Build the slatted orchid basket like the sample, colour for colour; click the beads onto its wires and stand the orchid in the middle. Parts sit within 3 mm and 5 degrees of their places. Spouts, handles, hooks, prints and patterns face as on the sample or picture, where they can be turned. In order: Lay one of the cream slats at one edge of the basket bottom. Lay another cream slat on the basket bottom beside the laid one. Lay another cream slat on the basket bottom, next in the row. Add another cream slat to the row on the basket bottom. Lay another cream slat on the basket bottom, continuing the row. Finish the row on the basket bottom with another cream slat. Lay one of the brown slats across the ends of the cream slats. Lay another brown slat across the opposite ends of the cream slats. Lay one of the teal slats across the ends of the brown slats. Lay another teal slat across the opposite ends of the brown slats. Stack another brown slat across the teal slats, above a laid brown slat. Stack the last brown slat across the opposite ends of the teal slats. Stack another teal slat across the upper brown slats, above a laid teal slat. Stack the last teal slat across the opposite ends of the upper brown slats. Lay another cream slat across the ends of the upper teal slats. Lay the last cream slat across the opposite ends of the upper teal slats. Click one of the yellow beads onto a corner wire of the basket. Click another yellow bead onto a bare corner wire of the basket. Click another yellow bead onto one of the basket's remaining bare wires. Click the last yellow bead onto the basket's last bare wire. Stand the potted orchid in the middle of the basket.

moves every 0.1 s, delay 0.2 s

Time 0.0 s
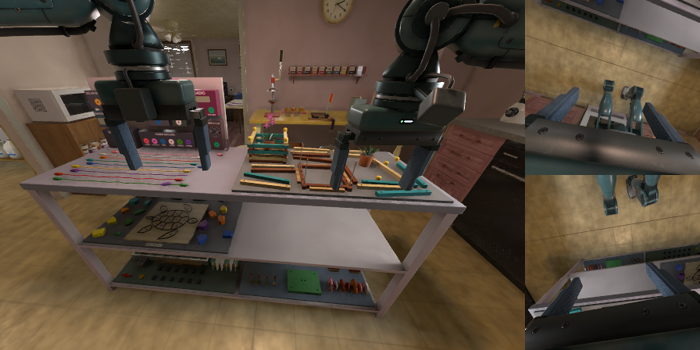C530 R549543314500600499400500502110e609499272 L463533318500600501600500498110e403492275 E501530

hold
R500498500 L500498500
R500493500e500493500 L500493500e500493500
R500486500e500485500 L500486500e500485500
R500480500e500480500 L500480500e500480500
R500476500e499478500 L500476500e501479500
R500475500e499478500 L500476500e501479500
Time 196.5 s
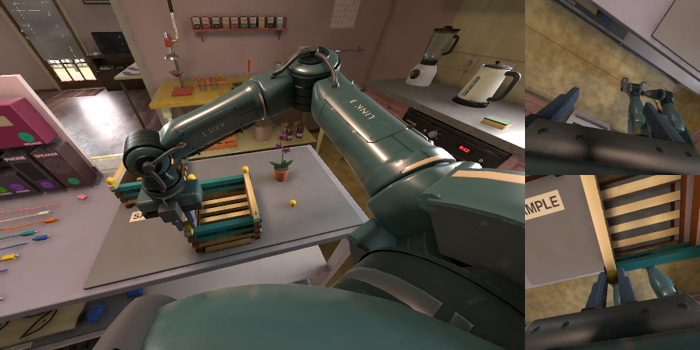C543 R457597309501600500597499523019e524522336 L390583242500600500586500551110e382540168 E469543

R500499501500500500509
R500498501
R500496501
R500495500
R500496500500500500509
R499498499
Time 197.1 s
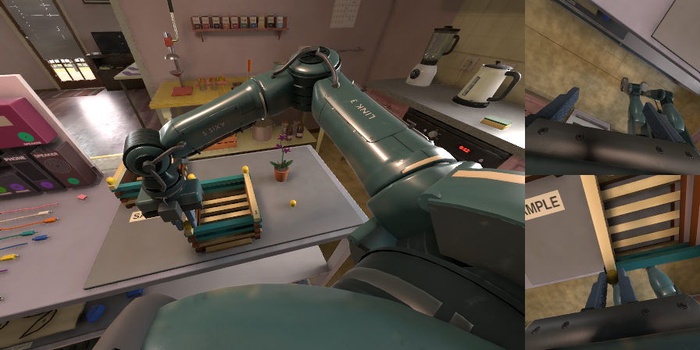C543 R457596309501600500597499523019e524522336 L390583242500600500586500551110e382540168 E469543

hold
R500499499
hold
hold
hold
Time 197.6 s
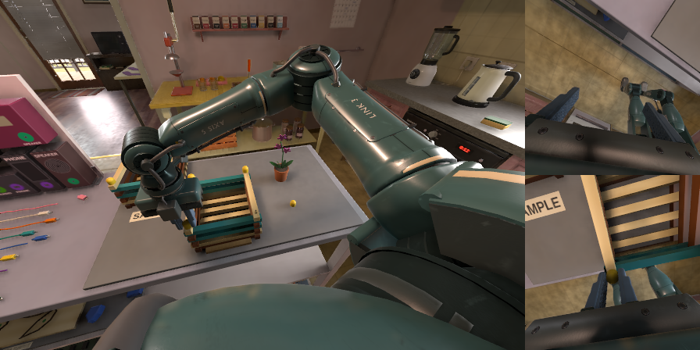C543 R457596309501600500597499523020e524521336 L390583242500600500586500551110e382540168 E469543

R500502500
R500505500
R500504500
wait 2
R500502501500500500514
hold
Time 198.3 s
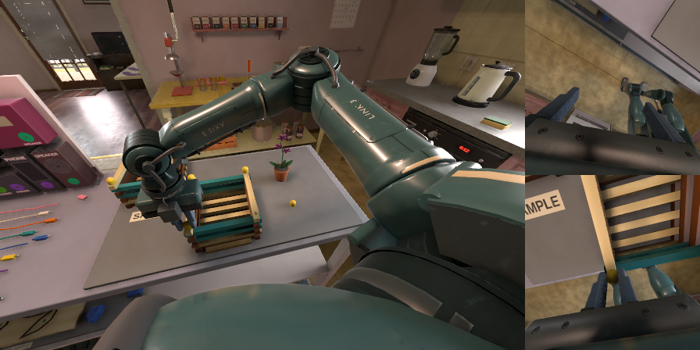C543 R457597309501600500597499523020e524522336 L390583242500600500586500551110e382540168 E469543

hold
hold
R501496500
R501488501
R509481505500500500507
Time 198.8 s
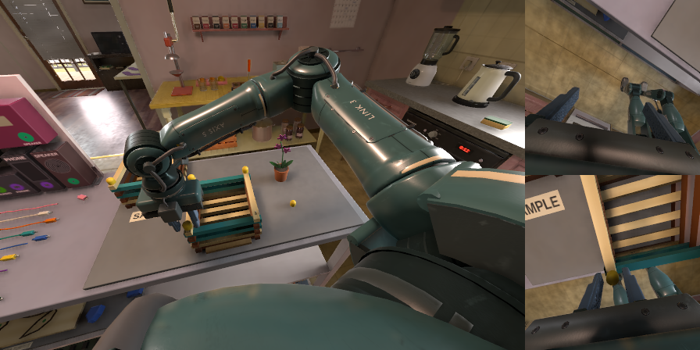C543 R457597309501600500597499523034e524522336 L390583242500600500586500551110e382540168 E469543

R522479511
R534485517500499500500
R542497522e546496507
R546504525500499499500
R547506525500498499500
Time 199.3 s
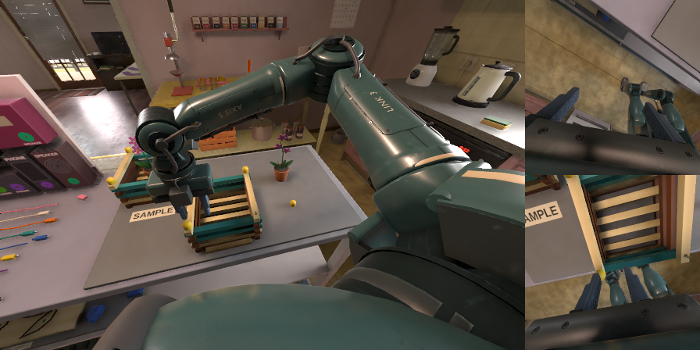C543 R466589314500600500597500523041e535518338 L390583242500600500586500551110e382540168 E469543

R547507525500498500500
R547507525
R547507525500499499500
R547507525500498499500e550508487
R547507525
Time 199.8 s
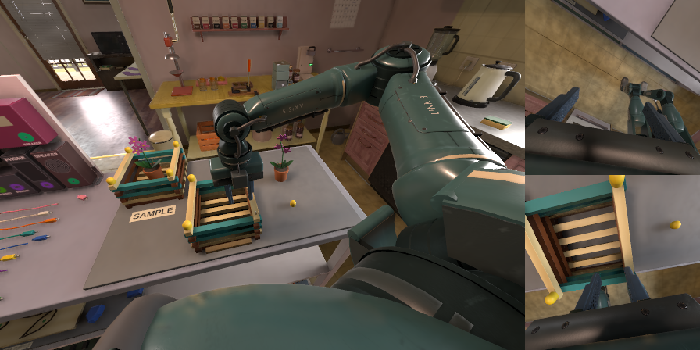C543 R491592327500600500597500526041e564522338 L390583242500600500586500551110e382540168 E469543

R547506525500499500500
R546508524
R545513524501498499500
R539522521
R527532515
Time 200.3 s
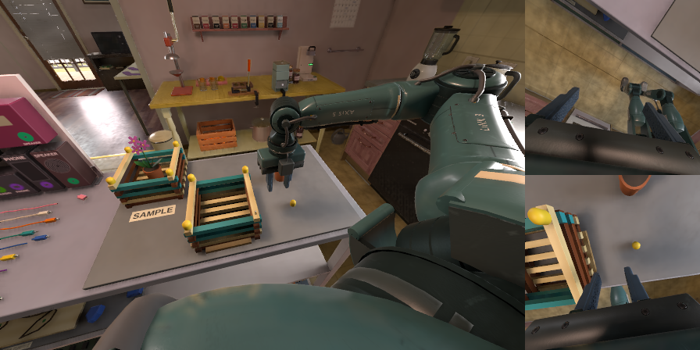C543 R517596340500600499596500528041e590528329 L390582242500600500586500551110e382540168 E469543

R516535509500500500500
R507528504e500503500
R502517501
hold
R500501499
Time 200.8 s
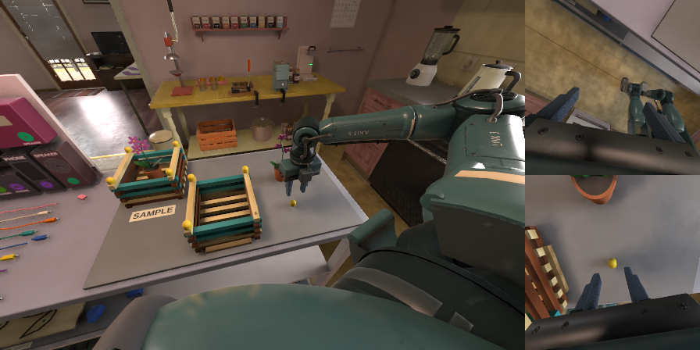C543 R530611346501600499595500530041e598535323 L390582242500600500586500551110e382540168 E469543

hold
hold
R499505500
R499512500
R500517499
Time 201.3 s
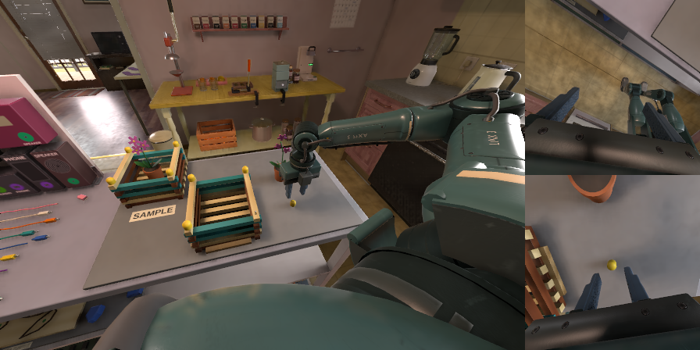C543 R530612346501600500595499530041e598535324 L390583242500600500586500551110e382540168 E469543

R500519499
R500517500
R500514500
R500512499
R500510500
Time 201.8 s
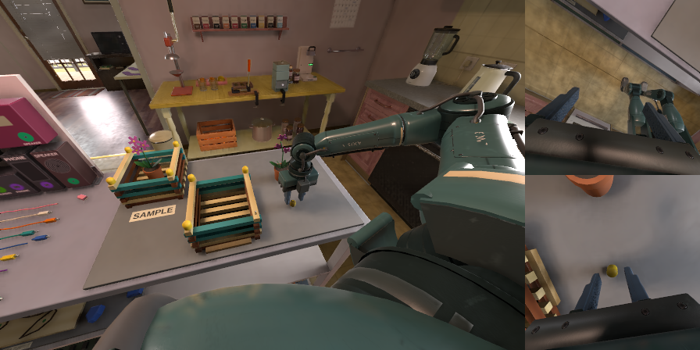C543 R530621346501600500596499530041e596537326 L390583242500600500586500551110e382540168 E469543

R500506500
hold
hold
R500499500500500500460
hold
hold
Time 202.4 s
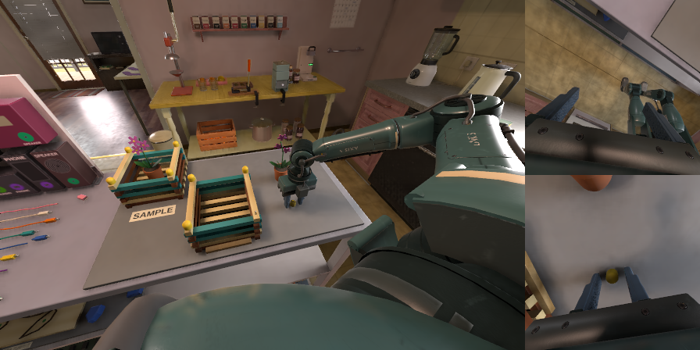C543 R530625346501600500595499530041e595538326 L390583242500600500586500551110e382540168 E469543

hold
hold
hold
hold
hold
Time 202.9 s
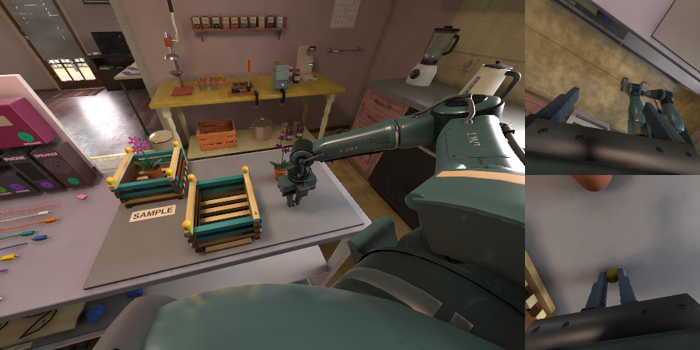C543 R530625346501600500595499530019e595538326 L390583242500600500586500551110e382540168 E469543

R496495497
R491488492
R484479485500501500500
R479473480500502500500
R475467477
R474465476499502500500e484484509
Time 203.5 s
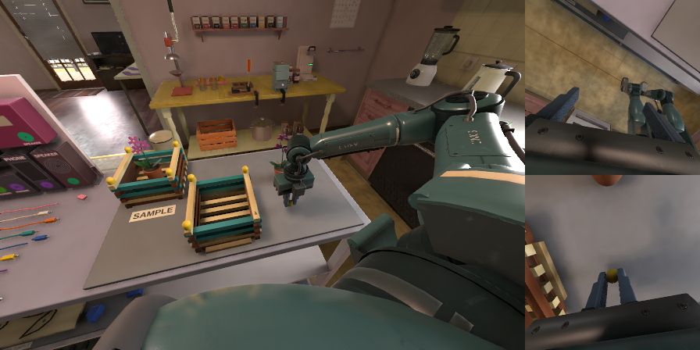C543 R525618341501600500596499529019e594536327 L390583242500600500586500551110e382540168 E469543

R473465476499502500500
R473465475500502500500
R473464475500502500500
R473465475
R474468477499502500500
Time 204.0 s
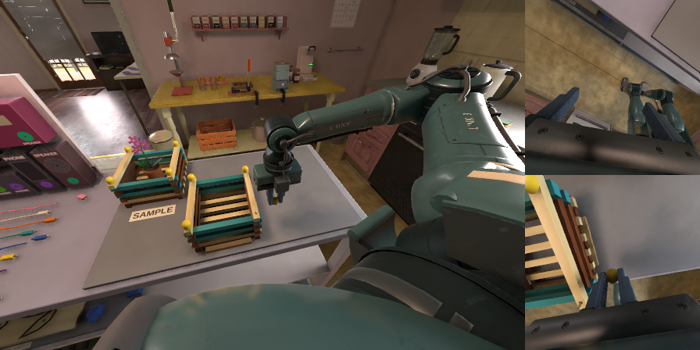C543 R512600330501600500597499525019e585528332 L390582242500600500586500551110e382540168 E469543

R477472478
R485489485
R491505492
R497509498
hold
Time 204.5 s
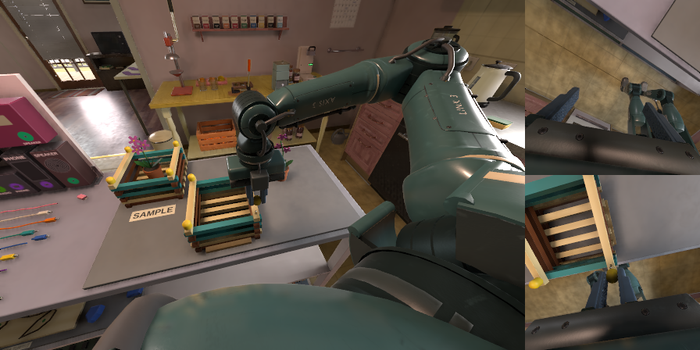C543 R499586318501600500597499523019e571519336 L390582242500600500586500551110e382540168 E469543

R500500500
hold
hold
hold
R500506500500501500500e499499501
R500511500
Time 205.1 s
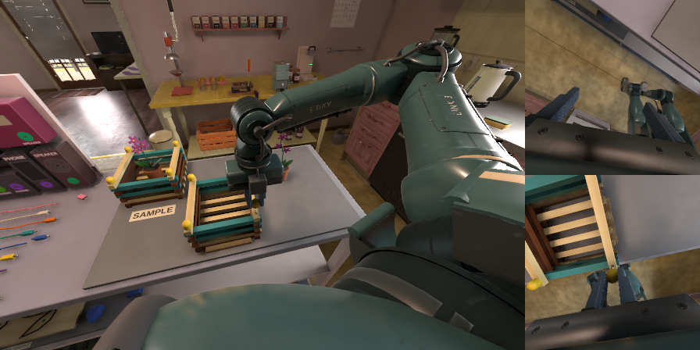C543 R499588318501600499597499523019e570520336 L390582242500600500586500551110e382540168 E469543

R500512500
R500510500
R500508500501500500500
R500507500
R500504500
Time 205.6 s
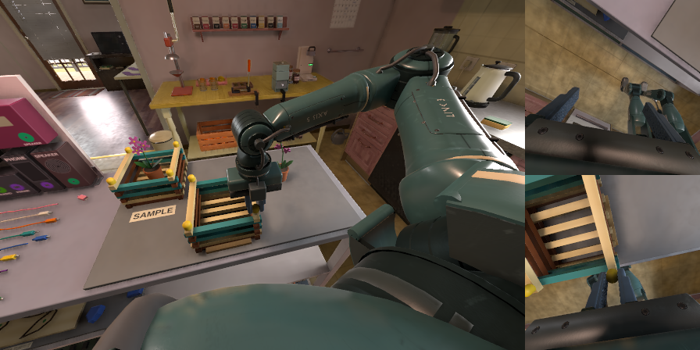C543 R499593318501600500598499522019e569522337 L390583242500600500586500551110e382540168 E469543

hold
hold
hold
R500504500
R500508500
R500509500
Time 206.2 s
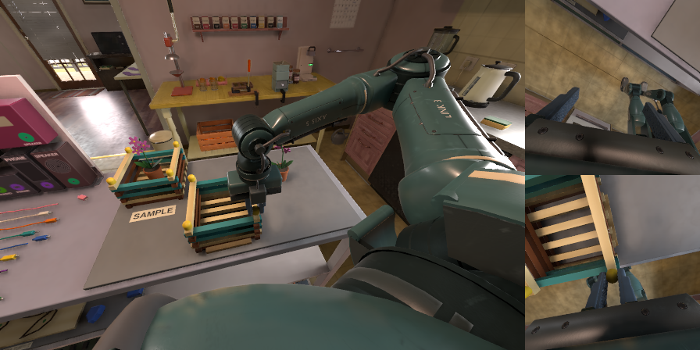C543 R499595318501600500598499522019e569523338 L390583242500600500586500551110e382540168 E469543

R500509500
R500509501
R500508501
R500503501
R500500501
